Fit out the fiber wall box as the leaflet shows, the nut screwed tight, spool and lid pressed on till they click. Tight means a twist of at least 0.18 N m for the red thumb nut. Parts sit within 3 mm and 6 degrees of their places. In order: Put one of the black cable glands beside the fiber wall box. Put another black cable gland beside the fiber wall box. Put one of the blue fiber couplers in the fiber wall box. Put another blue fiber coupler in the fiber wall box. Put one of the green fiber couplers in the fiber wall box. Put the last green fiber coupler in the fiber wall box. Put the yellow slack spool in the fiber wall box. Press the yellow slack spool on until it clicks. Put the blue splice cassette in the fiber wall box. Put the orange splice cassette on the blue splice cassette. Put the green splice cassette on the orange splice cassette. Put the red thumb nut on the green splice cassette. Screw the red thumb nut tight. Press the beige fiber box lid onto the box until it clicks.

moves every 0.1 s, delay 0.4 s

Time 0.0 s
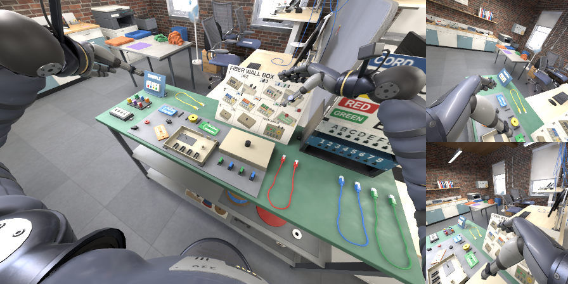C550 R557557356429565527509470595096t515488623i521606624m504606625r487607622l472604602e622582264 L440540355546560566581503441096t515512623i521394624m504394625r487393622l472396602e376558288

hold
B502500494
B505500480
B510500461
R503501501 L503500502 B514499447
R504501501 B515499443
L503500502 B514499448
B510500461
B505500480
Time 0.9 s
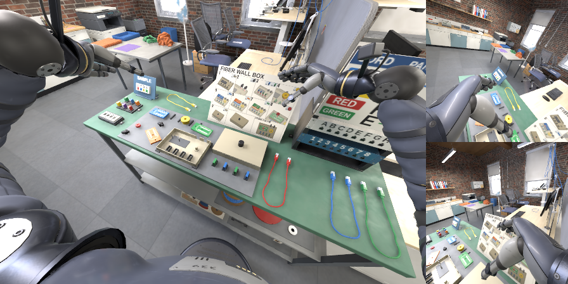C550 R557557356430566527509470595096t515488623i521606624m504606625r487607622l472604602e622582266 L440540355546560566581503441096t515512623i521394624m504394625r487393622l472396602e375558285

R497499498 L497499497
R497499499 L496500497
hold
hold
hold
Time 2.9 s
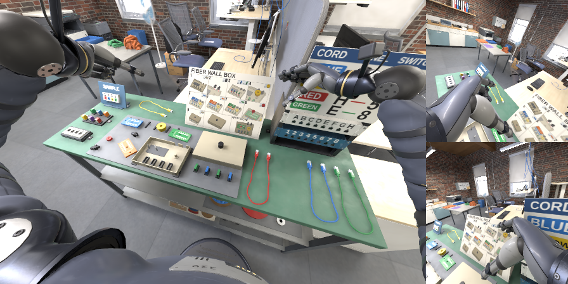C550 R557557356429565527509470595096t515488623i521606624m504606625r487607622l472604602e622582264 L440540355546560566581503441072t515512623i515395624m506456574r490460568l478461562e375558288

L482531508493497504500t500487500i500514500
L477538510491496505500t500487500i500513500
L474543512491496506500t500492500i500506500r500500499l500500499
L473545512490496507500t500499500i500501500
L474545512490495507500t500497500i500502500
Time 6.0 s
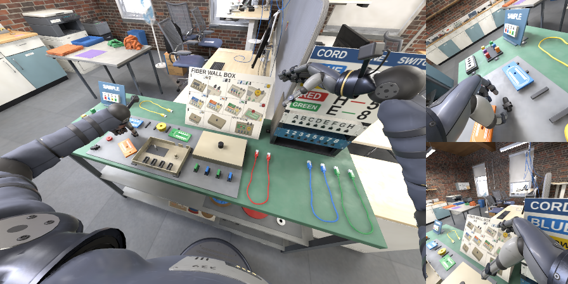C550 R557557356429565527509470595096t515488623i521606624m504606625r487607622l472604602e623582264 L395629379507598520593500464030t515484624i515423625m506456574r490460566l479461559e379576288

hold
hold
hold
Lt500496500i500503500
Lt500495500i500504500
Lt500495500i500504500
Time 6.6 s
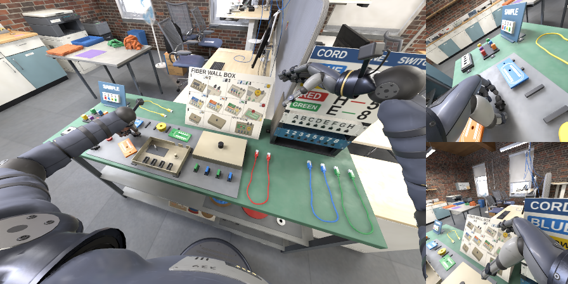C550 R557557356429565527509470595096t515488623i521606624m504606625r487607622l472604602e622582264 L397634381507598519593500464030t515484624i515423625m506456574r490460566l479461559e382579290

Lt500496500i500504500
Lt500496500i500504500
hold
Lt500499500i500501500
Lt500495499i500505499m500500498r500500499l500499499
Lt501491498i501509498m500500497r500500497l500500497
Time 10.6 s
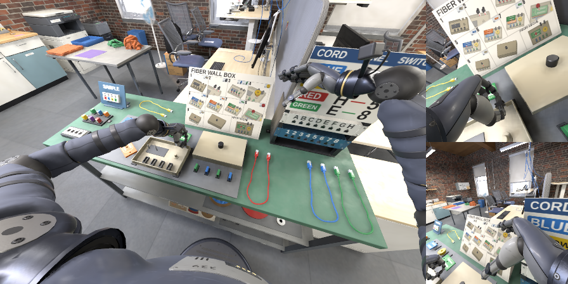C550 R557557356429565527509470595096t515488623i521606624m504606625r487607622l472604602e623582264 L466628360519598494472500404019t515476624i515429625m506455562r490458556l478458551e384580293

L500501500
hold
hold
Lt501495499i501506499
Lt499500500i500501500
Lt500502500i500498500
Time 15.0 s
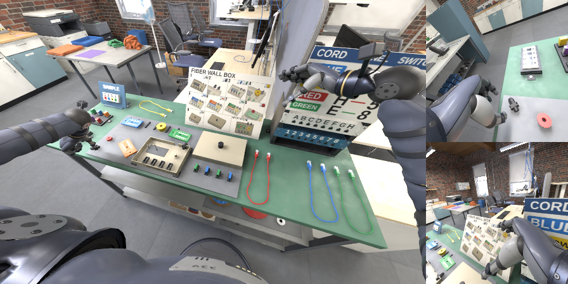C550 R557557356429565527509470595096t515488623i521606624m504606625r487607622l472604602e623582264 L356626351495598520596500526028t515483624i515424625m506456574r490459566l478461560e368557272

L501510515500495500500e508519517
L501515517499495500500
L501515513500496501500
L501513505
L500507501
L500503499500500500500
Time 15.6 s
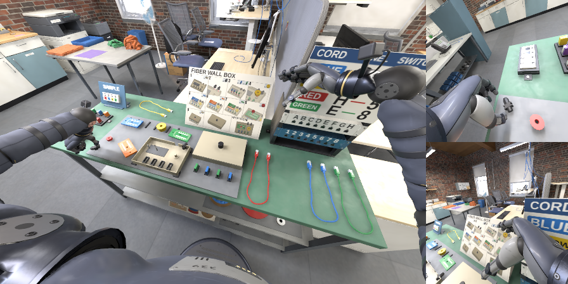C550 R557557356429565527509470595096t515488623i521606624m504606625r487607622l472604602e623582264 L356629356494598520595500531030t515484624i515423625m506456574r490459566l478461560e370562276

hold
hold
hold
hold
Lt500495500i500504500
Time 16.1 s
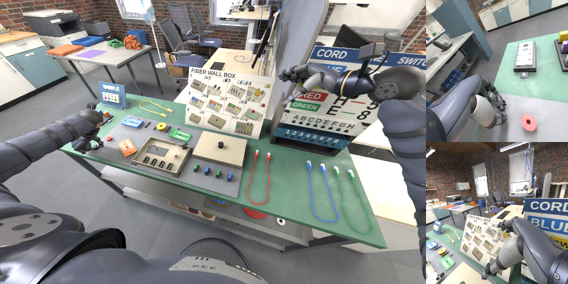C550 R557557356429565527509470595096t515488623i521606624m504606625r487607622l472604602e623582264 L357634358493598519594500534030t515484624i515423625m506456574r490459566l478461560e373568280

Li500505500
Lt500495500i500505500
Lt500496500i500505500
Lt500496500i500504500
Lt500496500i500502500
Li500503499
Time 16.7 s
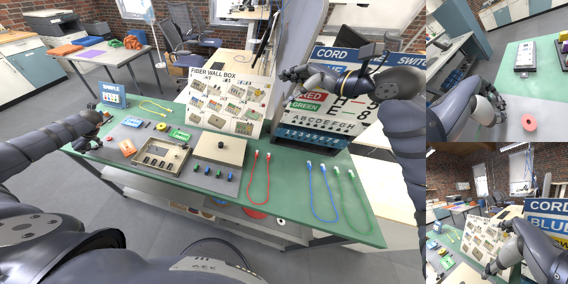C550 R557557356429565527509470595096t515488623i521606624m504606625r487607622l472604602e623582264 L357634358493598519594500534024t515480624i515427625m506456574r490459566l478461560e373568280

Lt501493498i501508498m500500498r500500498l501500498
L500499500t501490498i501512498m500500497r500500497
L500492500m500500497r500500497l501500497
L502482500500501500500t501489498m500500497r500500497
L509472500500506500500m500500497r500500497l501500498
L518468501500512500500m500500497r500500497l500500498
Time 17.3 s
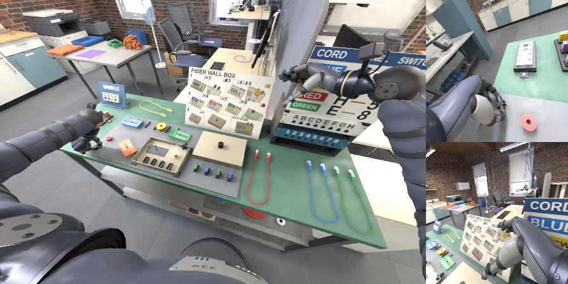C550 R557557356429565527509470595096t515488623i521606624m504606625r487607622l472604602e623582264 L357634358493598519594500534020t515478624i515430625m507456573r490459565l479461559e373568280

L532477501500521500500
L544490502500528500500m500500497r500499497l500500498
L550498503500532499500
L551500503500533499500m500500497r500499498l500499498
L550500502500533500500
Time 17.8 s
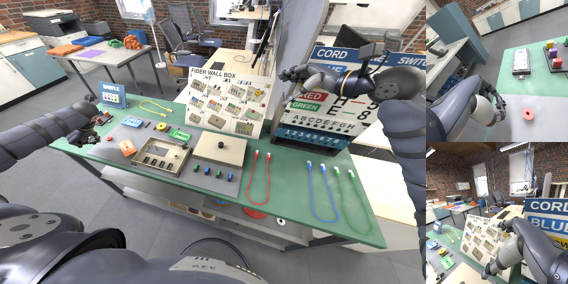C550 R557557356429565527509470595096t515488623i521606624m504606625r487607622l472604602e623582264 L362622358495598520598501521019t515477624i515430625m507456568r490460560l479460555e371563277

L550500503500533500500m500499498r500499498l500499498
L550500503500533499500
L551500503500533499500
L550500503500533499500
L550500504500532500500
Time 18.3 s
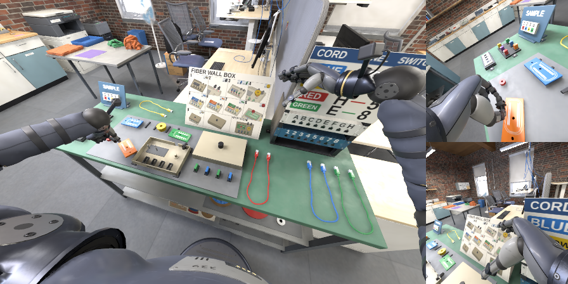C550 R557557356429565527509470595096t515488623i521606624m504606625r487607622l472604602e623582264 L389621360507598519593501462019t515477624i515430625m507456564r490459557l478459552e369558273

L551500504500532500500
L551500504500533499500
L551500504500533499500
L550499504500532499500e508514515
L550499503500532499500e511516518
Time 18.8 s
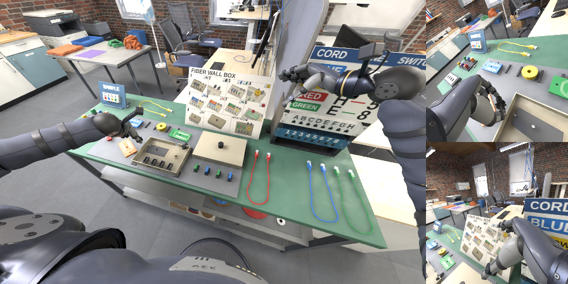C550 R557557356429565527509470595096t515488623i521606624m504606625r487607622l472604602e623582264 L420621361517598510549500413020t515477624i515430625m507455563r490458556l478459551e370561275

L548500504500531500500e514515522
L541504503500526500500e514515520
L532507503501521499500
L519509501500512499500t500489498i502511498r499499500l500499500
L507508500500505500500
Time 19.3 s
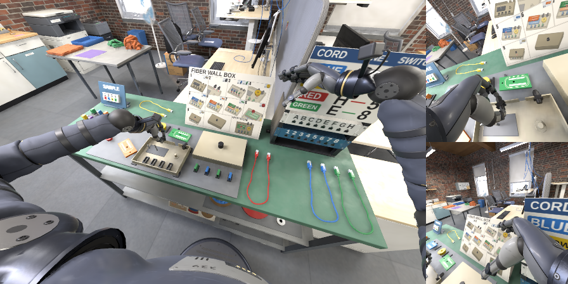C550 R557557356429565527509470595096t515488623i521606624m504606625r487607622l472604602e623582264 L444621363520598499497499400020t515477624i515430625m507455563r490458556l478459551e374568282

L501505499
hold
L500500500
hold
hold
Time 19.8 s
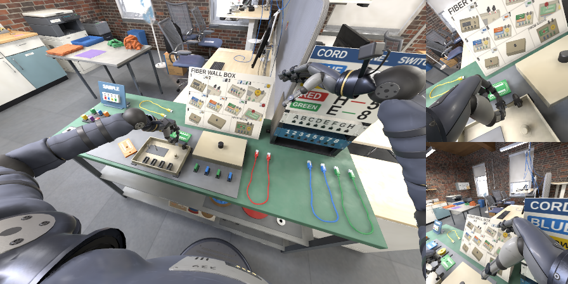C550 R557557356429565527509470595096t515488623i521606624m504606625r487607622l472604602e623582264 L456625363519598494471500404020t514477624i515430626m507455563r490457556l478458551e379574289

L499504500500499499500
L499507500501498499500
L499509500
L500511500500499500500
L500514500
L500515500
L500511500
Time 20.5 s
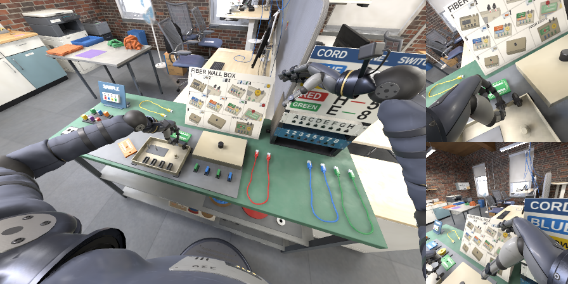C550 R557557356429565527509470595096t515488623i521606624m504606625r487607622l472604602e623582264 L456626363520598495472501404020t514477624i515430626m507455563r489457556l478458551e379575289

hold
hold
Lt501491498i501508498
L500501500t500497500i500503500
Lt500501500i500499500
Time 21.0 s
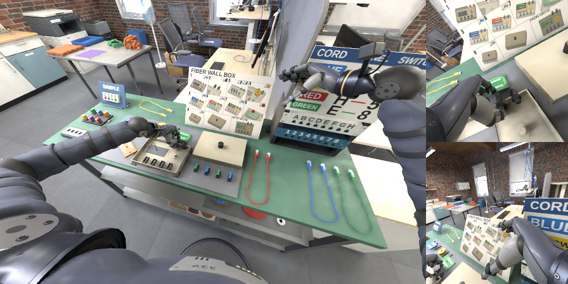C550 R557557356429565527509470595096t515488623i521606624m504606625r487607622l472604602e623582264 L456633363520598495473500404020t514477624i515430626m507455563r489457556l478458551e380577288

Lt500502500i500498500
Lt500503500i500497500
Lt500504500i500496500
Li500496500m500501505r500500503l501502502
Lt501502500m500502507r500501504l500501503
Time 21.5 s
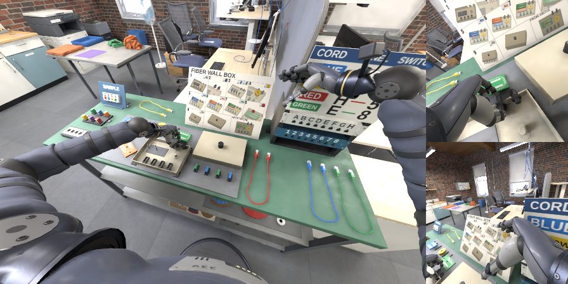C550 R557557356429565527509470595096t515488623i521606624m504606625r487607622l472604602e622582264 L456633364520598495473501404022t514479624i515428626m507455563r489457556l478458551e380577288

Lm500501507r500502507l501502505
Lt501500500m500500506
L500499500r500499503l500500502
L502493498500502500500r500500502l500500502
L505488496500506501500
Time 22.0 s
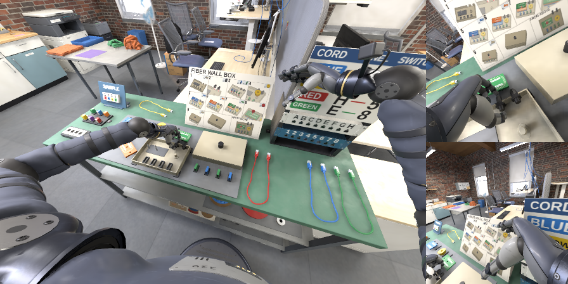C550 R557557356429565527509470595096t515488623i521606624m504606625r487607622l472604602e623582264 L456633364520598495473500404027t514483624i515424626m507457569r490458559l478460554e380577288

L512487491501513502500l501500502
L518489485501520502500r500500501
L523491481502526503500r500501501l501500501
L525493479502529503500
L527493478502530503500
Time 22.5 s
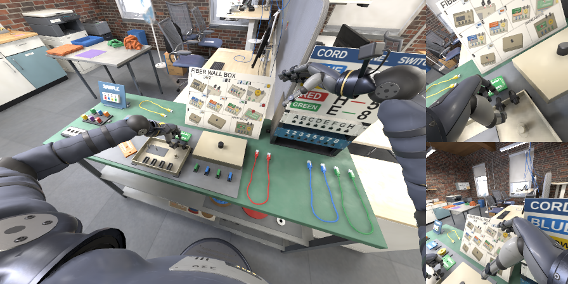C550 R557557356429565527509470595096t515488623i521606624m504606625r487607622l472604602e623582264 L458629361518598493464501407028t515483624i515424626m507457574r490459565l478461558e380576289

L527493478503530503500
L527493477503530502500
L526493477503529502500
L526493477503529501500
L526493478504530501500
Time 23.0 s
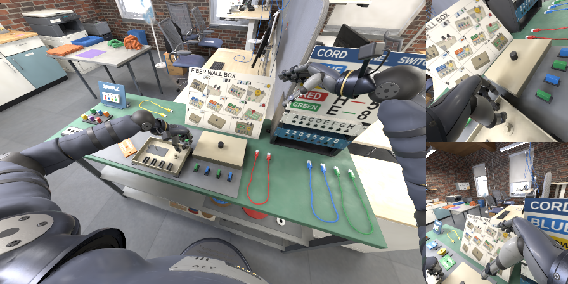C550 R557557356429565527509470595096t515488623i521606624m504606625r487607622l472604602e623582264 L470626351509599491426501433028t515483624i515424626m507457574r490460566l479461559e382576292

L526493478504530501500
L526493478503530500500
L524495479503528500500
L521498481503525500500e519503515
L516504485502518499500
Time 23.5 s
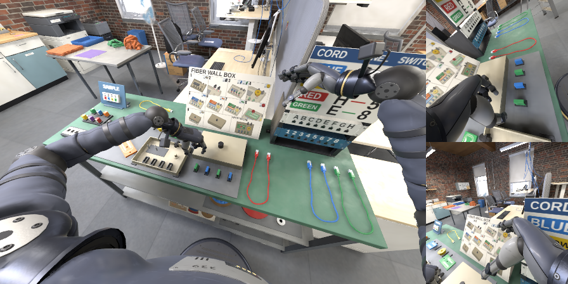C550 R557557356429565527509470595096t515488623i521606624m504606625r487607622l472604602e623582264 L484622339502600495402501483028t515483624i515424626m507457574r490460566l479461559e390579300

L510510491501511499500
L504509495500505500500
L501504499
L500501500500500500500
hold
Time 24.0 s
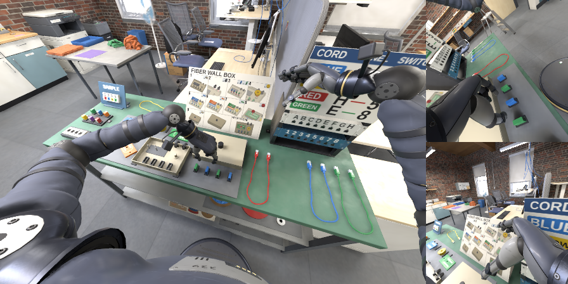C550 R557557356429565527509470595096t515488623i521606624m504606625r487607622l472604602e622582264 L495622330501600500403501526028t515483624i515424626m507457574r490460566l479461559e400582308

hold
Lt500496500i500505500
Lt500495500i500506500
Lt500495500i500506500
Lt500496500i500506500
Lt500496500
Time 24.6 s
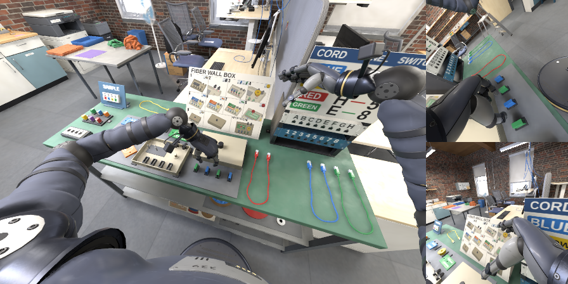C550 R557557356429565527509470595096t515488623i521606624m504606625r487607622l472604602e622582264 L495624329500600500404501529026t515482624i515425626m507457574r490460566l479461559e401584308

Lt500496500
Lt500498500i500504499
Lt500494499i500507498m500500499r500499499l500500499
L500501500t500498500i500499500m499500501r500500501l500500501
L499505497r500500501l500500501
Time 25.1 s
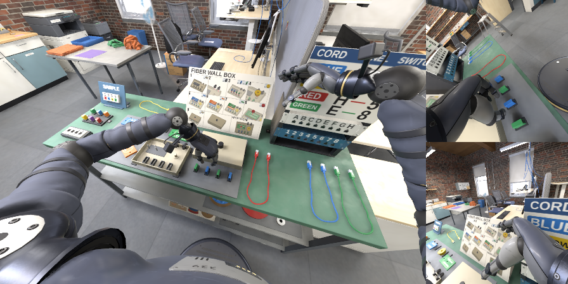C550 R557557356429565527509470595096t515488623i521606624m504606625r487607622l472604602e622582264 L495624329500600500404501529016t515476624i515433626m507457574r490460566l479461559e401584308

L499511493
L498515493500501500500t500501500
L498517495500501501500
L499514497
L501509499
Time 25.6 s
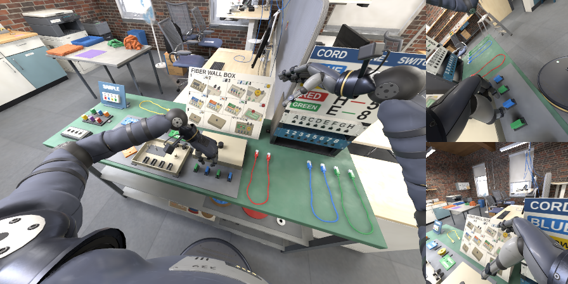C550 R557557356429565527509470595096t515488623i521606624m504606625r487607622l472604602e622582264 L495625328500600500404501529012t515472624i516434625m506457574r490460566l479461560e401584308

L500504500
hold
hold
L500500500
hold
